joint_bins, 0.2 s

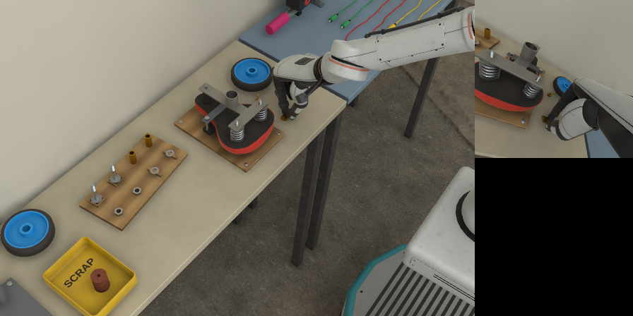R joints -9 2 127 -50 24 55, 594 53 22, 3 0 -100, 97 -24 3, 0, tips 21 53 177, 24 73 178, 9 61 101, -14 57 91, -30 56 82. Torso joints 399. Base. Camera 54 965 1146, 38 -50 -78, -79 -61 0

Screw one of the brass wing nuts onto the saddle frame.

128 125 126 135 132 118 0 128 124 129 127 132 130 128 128 126 128 128 125 128 129 126 128 128 128 128
